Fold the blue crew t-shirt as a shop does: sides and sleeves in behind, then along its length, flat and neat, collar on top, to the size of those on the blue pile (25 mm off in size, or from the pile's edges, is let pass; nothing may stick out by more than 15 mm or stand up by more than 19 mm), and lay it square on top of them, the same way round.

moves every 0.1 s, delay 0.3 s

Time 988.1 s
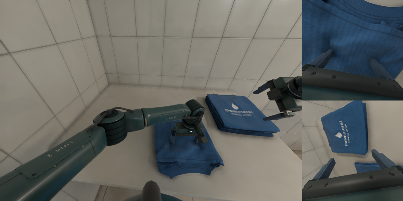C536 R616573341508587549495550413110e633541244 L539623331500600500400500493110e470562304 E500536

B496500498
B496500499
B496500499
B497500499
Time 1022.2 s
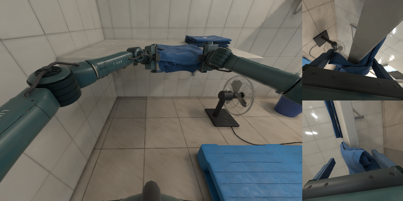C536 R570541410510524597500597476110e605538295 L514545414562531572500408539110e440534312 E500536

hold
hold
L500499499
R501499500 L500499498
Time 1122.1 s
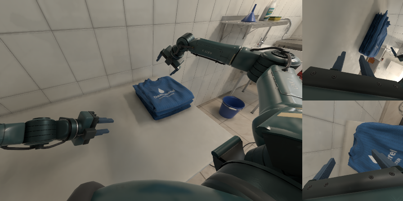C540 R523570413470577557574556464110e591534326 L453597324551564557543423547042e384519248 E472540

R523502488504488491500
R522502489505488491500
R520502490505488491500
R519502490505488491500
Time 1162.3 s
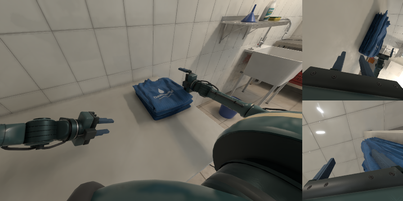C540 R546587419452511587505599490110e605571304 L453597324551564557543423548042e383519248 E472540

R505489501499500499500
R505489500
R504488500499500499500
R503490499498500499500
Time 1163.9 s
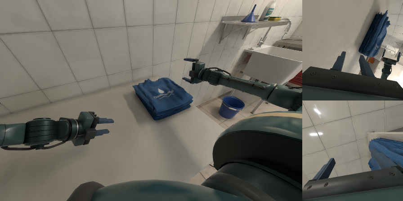C540 R552573417453518587508598484110e611551304 L453597324551564557543423548042e383519248 E472540

R487500505497500498500
R486498505497501498500
R485498505497501498500
R483500505497501498500
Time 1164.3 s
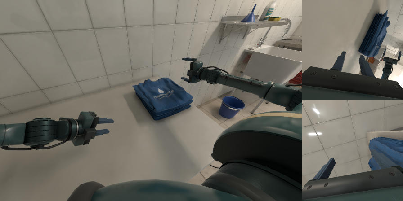C540 R548573419454520586509598482110e609549308 L453597324551564557543423548042e383519248 E472540

R482499506497501497500
R480499505496501497500
R479498505496501497500
R479499506496502497500
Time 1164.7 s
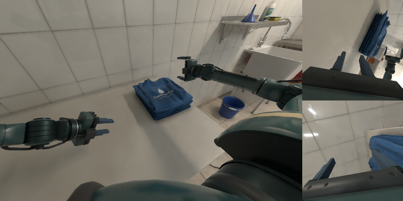C540 R541572421456526586512597477110e605550312 L453597324551564557543423548042e383519248 E472540

R479499506496502497500e485502514
R477500504496501497500e484502514
R476500503496502497500e483503514
R476500503495502497500e481503515
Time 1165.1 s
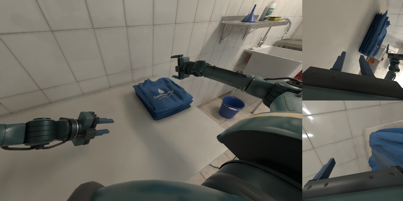C540 R532572424459533585516594471110e599552318 L453597324551564557543423548042e383519248 E472540

R476500503496502497500e481502514
R475500502497501498500
R475500501498501498500
R474501499
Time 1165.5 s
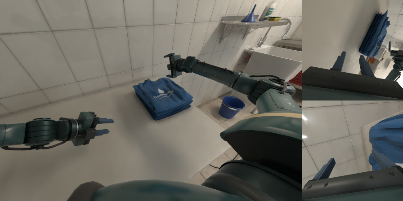C540 R522572425463541584519591464110e591553325 L453597324551564557543423548042e383519248 E472540

R473500498500501500500
R472500498500502500500
R471500498
R472500498500501499500
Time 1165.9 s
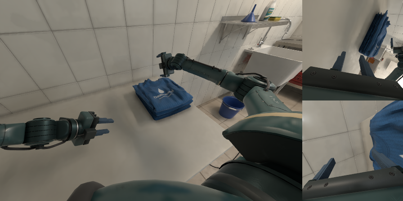C540 R510572426465544583521590462110e583554329 L453597324551564557543423548042e384519248 E472540

R473501497501501499500
R473501496
R474501496500501500500
R475501497
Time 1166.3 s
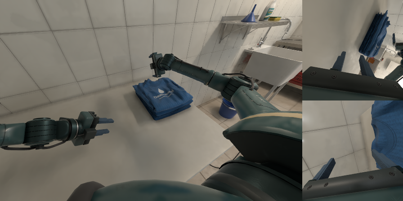C540 R498572425467544584521590461110e573556333 L453597324551564557543423548042e383519248 E472540

R476501497500501500500
R477501497
R479501497501501500500
R481502497505501502500
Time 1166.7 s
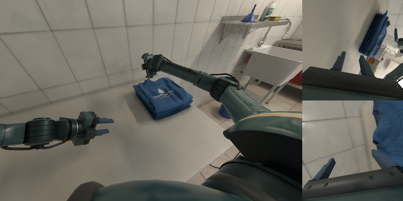C540 R487573423468544584521590461110e564558336 L453597324551564557543423548042e384519248 E472540

R482504498508500504500
R483507499509500505500
R485509499509500505500
R486510498508500504500
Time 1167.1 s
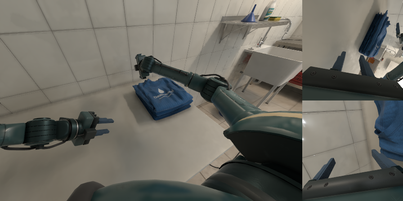C540 R477574422469539587519592465110e558561336 L453597324551564557543423548042e384519248 E472540

R488510498508500504500
R489510498507500504500
R490510499506500504500
R492508499505500503500
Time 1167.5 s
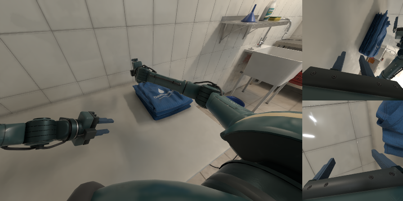C540 R471577421466525591512597477110e553568334 L453597324551564557543423548042e383519248 E472540

R494506499504500502500
R496503499503500501500
R499501500
hold
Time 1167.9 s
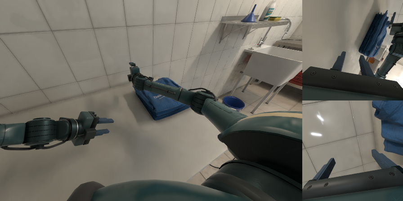C540 R467581421465516592507599486110e550573332 L453597324551564557543423548042e384519248 E472540

hold
R500501500
R500504500
R500506500
R500506500500500501500
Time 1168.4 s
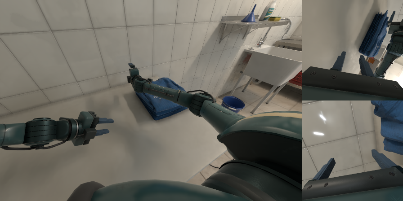C540 R466582421465514593507599488110e550574332 L453597324551564557543423548042e383519248 E472540

R500505500
R500506500
R500505500501499500500
R501505500
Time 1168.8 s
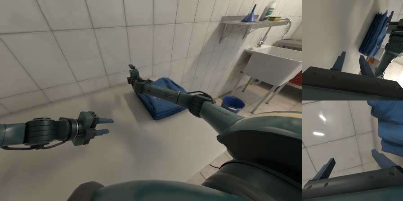C540 R466585421465513593506599488110e549575332 L453597324551564557543423548042e383519248 E472540

R502506501
R501506501
R500506500
R501505500
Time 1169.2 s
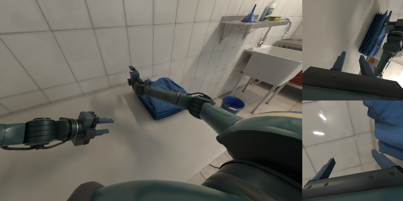C540 R467587421464513593506599489110e550576331 L453597324551564557543423548042e383519248 E472540

R501505501500500501500e501499500
R501505502
R502505501
R502505501
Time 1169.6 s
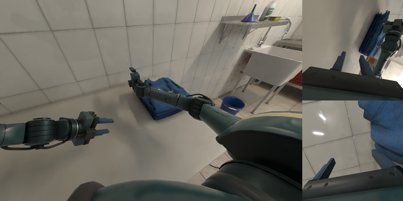C540 R467589421464513592505599489110e550577331 L453597324551564557543423548042e383519248 E472540

R503504501
R503504501
R503504502
R503503502
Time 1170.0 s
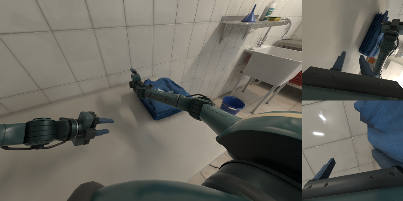C540 R468592422464512593505599489110e550577330 L453597324551564557543423548042e383519248 E472540

R503502502
R504501502
R504501502
R504501502
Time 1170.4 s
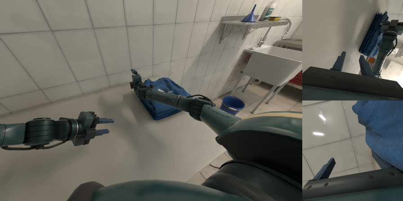C540 R469592422464512592505599489109e550578330 L453597324551564557543423547042e384519248 E472540

R504501503
R504501503
R505501503
R505501503
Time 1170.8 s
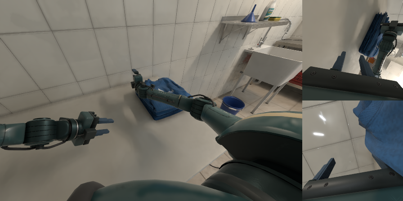C540 R470592423464512593505599489109e551578330 L453597324551564557543423547042e383519248 E472540

R505501502
R505501503
R505501503
R505501503
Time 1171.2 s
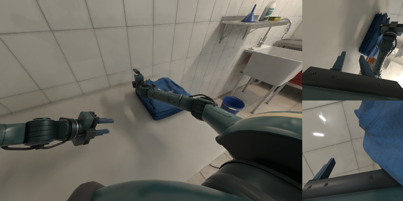C540 R472592424464512593505599489109e552577330 L453597324551564557543423547042e383519248 E472540

hold
hold
hold
hold
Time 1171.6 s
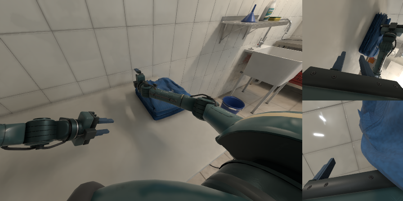C540 R474592425464512593505599489109e553577330 L453597324551564557543423547042e383519248 E472540

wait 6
R499498500
R498495499501499499500
R497492497
R495490496
R494488495
R493487494500500499500
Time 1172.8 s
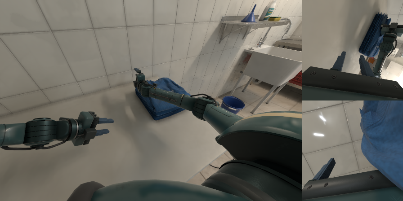C540 R474591425464512592506599489110e554576330 L453597324551564557543423548042e383519248 E472540

R493485493
R493485491
R493486490499500500500
R494487490
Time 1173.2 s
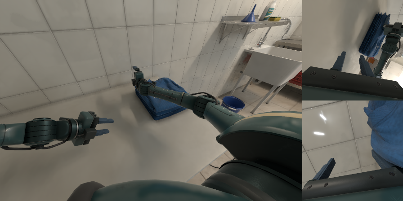C540 R471586422464512592507599489110e554574331 L453597324551564557543423548042e383519248 E472540

R498491489
R502496488
R505498486
R506498484
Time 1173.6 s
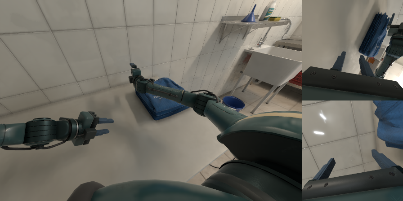C540 R468580418464513592507599489110e555573332 L453597324551564557543423547042e384519248 E472540

R507498482e515498498
R508499481
R508499481
R508500481
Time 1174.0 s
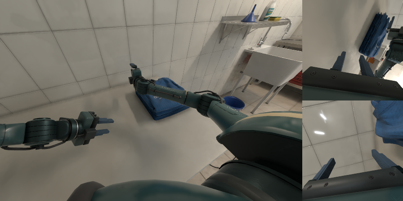C540 R470579411464513592507599489110e560573331 L453597324551564557543423548042e383519248 E472540

R507499483
R506500485
R505500487
R506502490
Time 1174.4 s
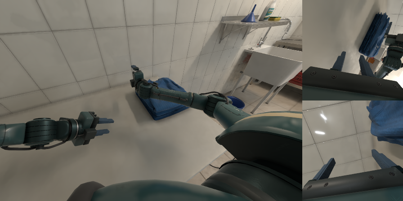C540 R474579403464513592507599489110e566574330 L453597324551564557543423547042e383519248 E472540

R506505492
R506507494501500500500
R505507496
R504507497
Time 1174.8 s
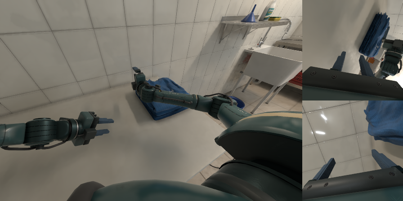C540 R476579397464513592507599489110e569575328 L453597324551564557543423547042e383519248 E472540

R502504499500500501500
R501501500
hold
hold
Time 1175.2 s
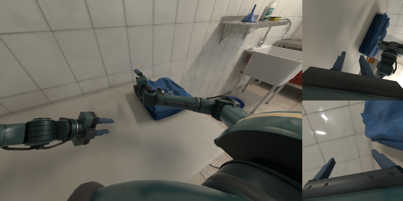C540 R479582395464512592507599489110e571576327 L453597324551564557543423548042e383519248 E472540

hold
R501502500
R501505499
R502506499
R501506500
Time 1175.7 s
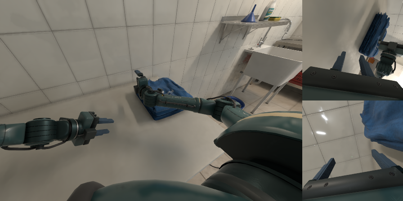C540 R479583396463512592506599489110e571576327 L453597324551564557543423548042e383519248 E472540

R502505500
R502505499
R502505499
R501505500
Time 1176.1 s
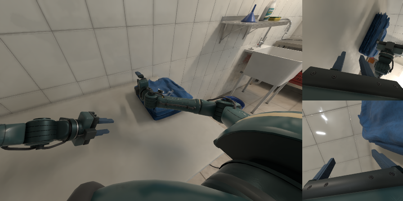C540 R480585395464512592506599489110e572577326 L453597324551564557543423548042e383519248 E472540

R502505501
R502505500
R502505500
R502505501
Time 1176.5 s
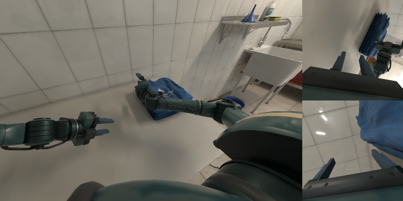C540 R480587395463512592506599489110e572578325 L453597324551564557543423548042e383519248 E472540

R502506501
R502506501
R502505501
R502505501
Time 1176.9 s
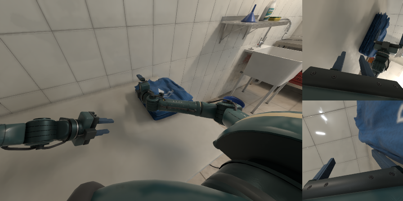C540 R481590395463512592506599489110e573578325 L453597324551564557543423548042e383519248 E472540

R502505501
R502504502
R503503502
R503502502
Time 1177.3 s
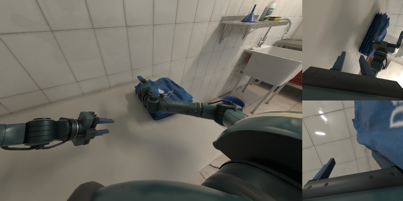C540 R482592396463512592506599489110e573579324 L453597324551564557543423547042e383519248 E472540

R503501502
R504500502
R504500502
R503501502
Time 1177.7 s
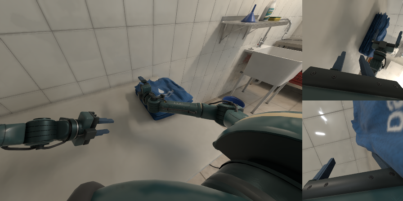C540 R483593397463512592506599489109e574579324 L453597324551564557543423547042e383519248 E472540

R504501502e502496501
R505500502
R505500503
R504500503
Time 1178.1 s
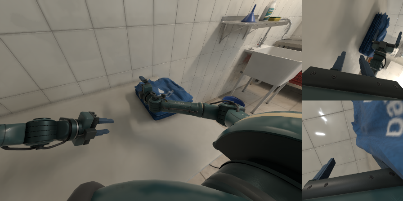C540 R485593397464512592506599489109e575578324 L453597324551564557543423548042e383520248 E472540

R504500503
R505500502
R505501502
R504501502
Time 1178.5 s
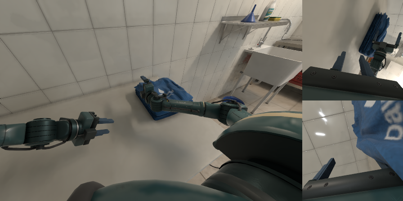C540 R487593399464512592506599489110e577577324 L453597324551564557543423547042e383520248 E472540

hold
hold
hold
hold
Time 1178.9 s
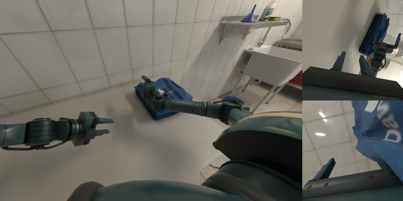C540 R488593399464512592506599489109e578577323 L453597324551564557543423547042e383520248 E472540

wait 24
R498498500
R497496499
R496494497
R495492496
R493491496500501500500
R492491495
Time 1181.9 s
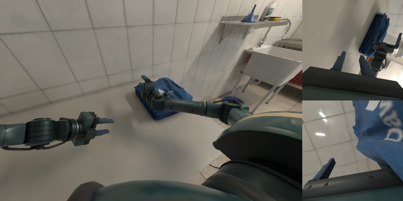C540 R487592399464512592506599489110e577577324 L453597324551564557543423548042e383520248 E472540

R490491494
R490491493
R490490493
R491489494499500499500
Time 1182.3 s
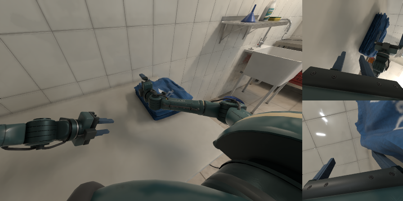C540 R484588396464512593506599489110e575577325 L453597324551564557543423548042e383520248 E472540

R493489495498499499500
R496489497498499499500
R499488500497499499500
R499488502495499498500
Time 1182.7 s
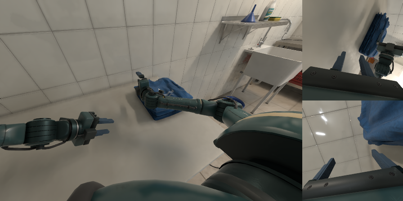C540 R480583394464514592507599488110e572576326 L453597324551564557543423548042e383520248 E472540

R499488503495499498500
R499489503495498498500
R499489503496498498500
R499489504496498498500
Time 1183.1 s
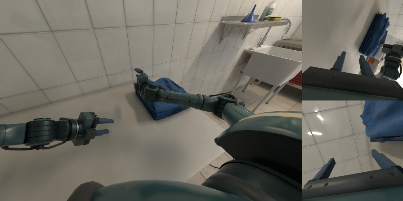C540 R479578394463520591510598482110e572572328 L453597324551564557543423547042e383520248 E472540

R500490505496499498500
R500490504497499498500
R500492503497499499500
R500494504498499499500e500492503
